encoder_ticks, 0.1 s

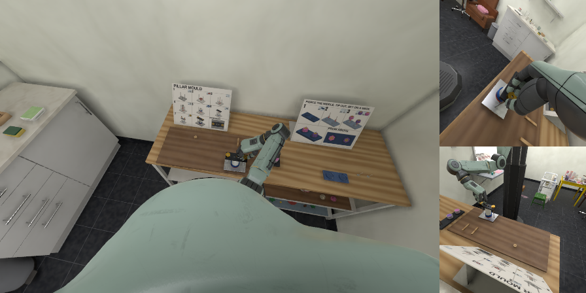R joints 43 25 70 36 -113 -111, 494 -245 146, 1 4 -100, 23 97 4, 14, tips 20 41 148, 31 74 150, 8 74 149, -13 48 76. Torso joints 834. Camera 97 -13 979, 51 -10 -86, -19 -98 0
2538,2337,2843,2462,767,786,14,20,41,148,31,74,150,8,74,149,-13,48,76,834

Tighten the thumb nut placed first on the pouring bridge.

2564,2269,2947,2497,850,961,0,22,65,139,29,61,146,8,63,144,-13,48,73,834
